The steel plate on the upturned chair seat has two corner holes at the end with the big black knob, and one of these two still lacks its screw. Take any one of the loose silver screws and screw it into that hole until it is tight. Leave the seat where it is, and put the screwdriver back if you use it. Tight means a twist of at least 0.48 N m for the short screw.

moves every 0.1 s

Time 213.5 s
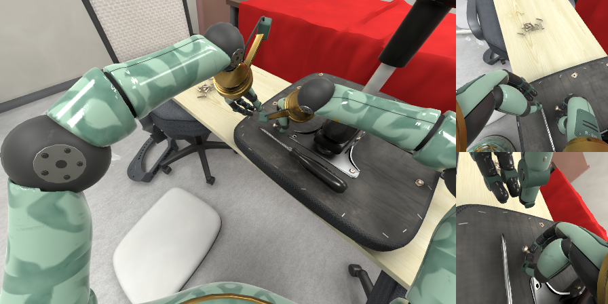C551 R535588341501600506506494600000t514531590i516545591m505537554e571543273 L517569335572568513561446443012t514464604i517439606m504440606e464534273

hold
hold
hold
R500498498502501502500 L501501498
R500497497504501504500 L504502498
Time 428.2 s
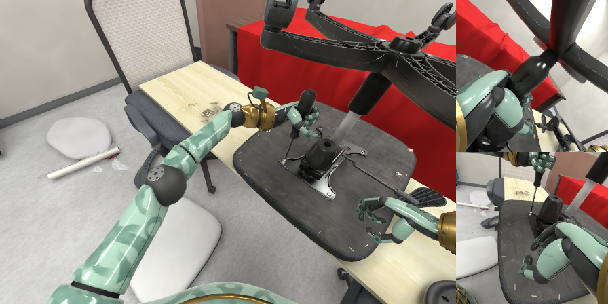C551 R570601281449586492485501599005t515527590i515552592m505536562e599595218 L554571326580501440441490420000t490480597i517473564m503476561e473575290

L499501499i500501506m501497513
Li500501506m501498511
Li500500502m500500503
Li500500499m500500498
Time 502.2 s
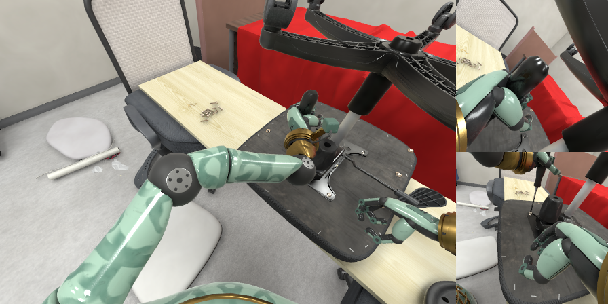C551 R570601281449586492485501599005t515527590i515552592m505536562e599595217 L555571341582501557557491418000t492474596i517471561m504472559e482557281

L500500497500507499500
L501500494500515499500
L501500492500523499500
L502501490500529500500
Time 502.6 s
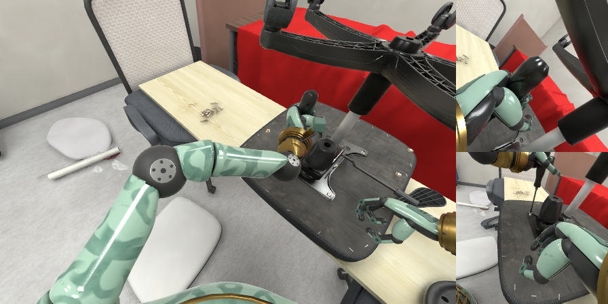C551 R570601281449586492485501599005t515527590i515552592m505536562e599595217 L556571339590500544544491411000t492474596i517471561m504472559e475556284

L501501488499532500500
L500501488499533499500
L499501488500534499500
L498501488500533500500
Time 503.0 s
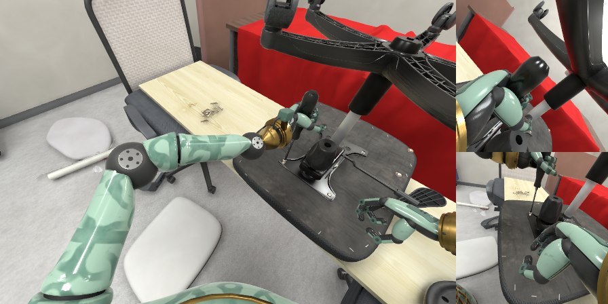C551 R570601281449586492485501599005t515527590i515552592m505536562e599595217 L557571332600500490490490401000t492474596i517471561m504472559e462563290

L495501490500532500500
L494501491500531499500
L493501493499526499500
L495501493499519499500
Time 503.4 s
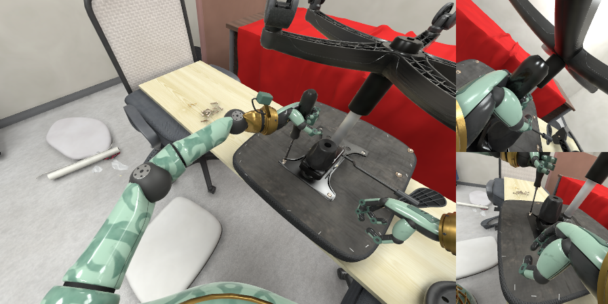C551 R571601281449586492485501599005t515527590i515552592m505536562e599595217 L555571327586502448449490415000t492474596i517471561m505472559e467576291

L497501494499510498500
L498501496500504498500
L499501498
L500501498499500499500
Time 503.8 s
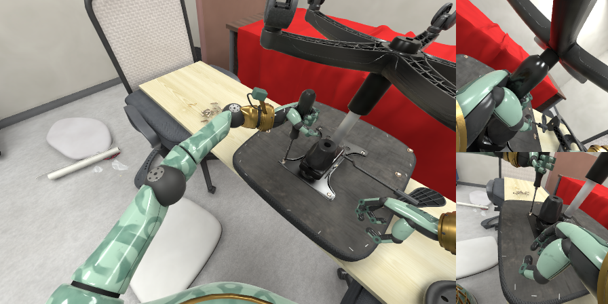C551 R570601281449586492485501599005t515527590i515552592m505536562e599595218 L554571326580502440441491420000t492474596i517471561m505472559e473576290

hold
hold
Li500502505m500502507
Li500502506m500499510
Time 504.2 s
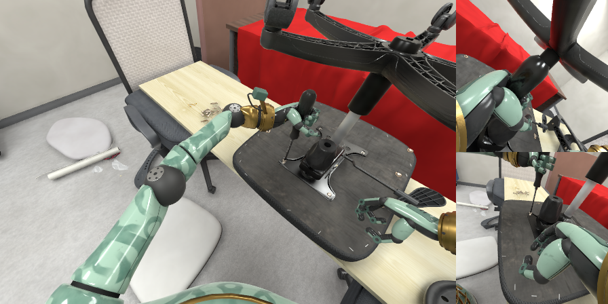C551 R570601281449586492485501599005t515527590i515552592m505536562e599595217 L554571326580502440441490420000t492474596i517472564m505473562e472576290

Li500501506m500497512
Li500500507m500496512
Li500501506m500501506
Li500501504m500503501
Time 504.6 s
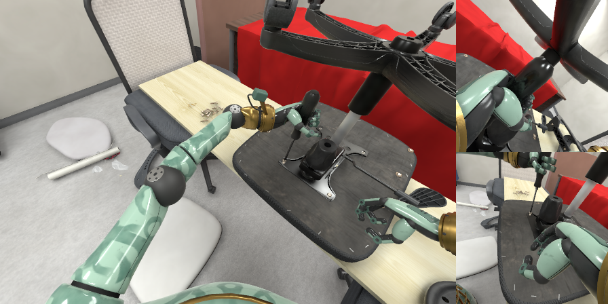C551 R570601281449586492485501599005t515527590i515552592m505536562e599595217 L554572326580500440441490420000t492474596i517473572m505471575e472576289

Li499501501m500503497
Li499500499m500501497
hold
Lm500499499
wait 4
L498500497
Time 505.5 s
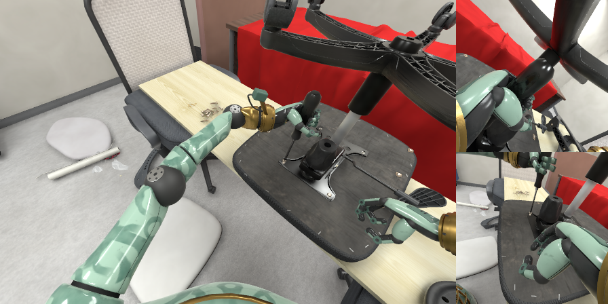C551 R570601281449586492485501599005t515527590i515552592m505536562e599595217 L554571326580500440441490420000t492474596i516474571m505472571e472576289

L498500496
hold
hold
hold
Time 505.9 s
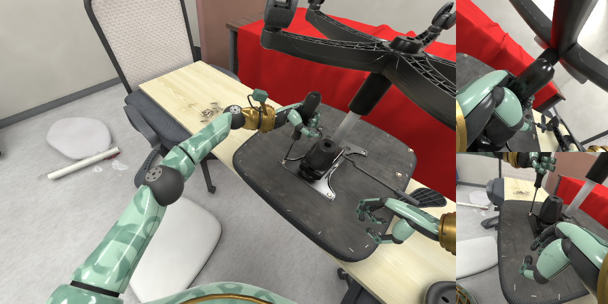C551 R570601281449586492485501599005t515527590i515552592m505536562e599595217 L554572326580500440441490420000t492474596i516474571m505472571e471576289

L500499501500491500500
L502499503500481500500
L502499505500473500500
L504498506500467500500
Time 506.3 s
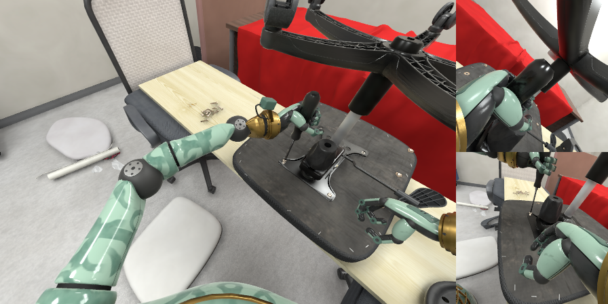C551 R570601281449586492485501599005t515527590i515552592m505536562e599595217 L556571329595501469469489406000t492474596i516474571m505472571e461574291

L503498508500463499500e510445491
L500498512501460499500e530450482
L497500515501458500500e543467478
L495500514501458500500e546487478
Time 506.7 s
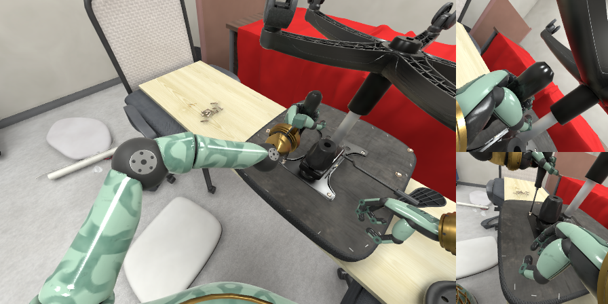C551 R570601281449586492485501599005t515527590i515552592m505536562e599595217 L556571336598499520520490402000t492474596i516474571m505472571e471554285

L495500509500465501500e538505486
L496501505499474501500e528516493
L497501502499485500500e518515497
hold
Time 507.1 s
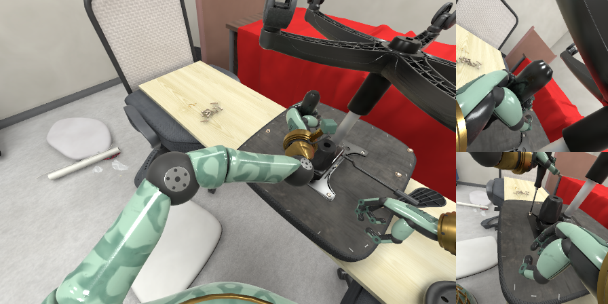C551 R570601281449586492485501599005t515527590i515552592m505536562e599595217 L554571340582500557557490418000t492474596i516474571m505472571e482557282

L499500499500499500500
hold
hold
Li500499494m500501491
hold
